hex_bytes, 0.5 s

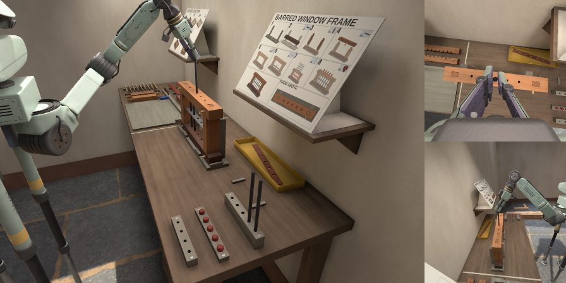R -72 190 1119, 44 86 24, 48 0 -88, 9. Base. Camera 622, 0 48 88, 100 0 0

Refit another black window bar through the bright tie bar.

6A7800A6E80C7E2804FF6800800800
